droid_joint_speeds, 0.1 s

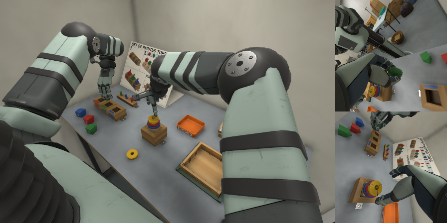R joints 120 -16 64 73 36 -11 -39, 482 217 175, -1 -1 -100, 61 79 -1, 72, tips 13 -3 105, 20 81 106, 5 82 105, -8 34 56. L joints 120 18 -18 57 46 -104 136, 441 437 180, -1 -1 -100, 86 51 -2, 18, tips 13 -24 104, 18 -57 105, 3 -53 105, -10 -50 102. Torso joints 756. Base. Camera 81 -111 577, 65 42 -63, 54 -84 0

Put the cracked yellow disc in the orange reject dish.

[-0.16, 0.03, 0.11, -0.01, 0.13, 0.14, -0.14, 0.10, 0.000, 0.000, 0.000, 0.000, 0.000, 0.000, 0.000, 0.000, 0.000, 0.000, 0.000, 0.000, 0.00, 0.01, 0.00, 0.00, -0.01, 0.00, 0.00, 0.96, 0.000, 0.000, 0.000, 0.000, 0.000, 0.000, 0.000, 0.000, 0.000, 0.000, 0.000, 0.000, 0.000, 0.000, 0.000, 0.00]
